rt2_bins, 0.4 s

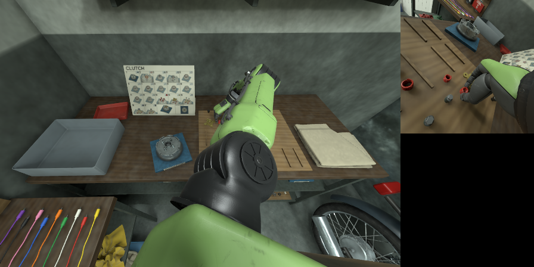R 204 -644 33, 0 0 -100, 75 67 0, 9, tips 16 29 125, 16 62 126, 7 44 66, -10 42 59. Base. Head -66 52. Camera 81 -69 640, 25 -56 -79, -91 -41 0

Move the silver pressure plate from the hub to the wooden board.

0 128 128 128 128 128 128 218 127 127 128 127 130 127 127 127 132 128 128 133 128 128 128 128 128
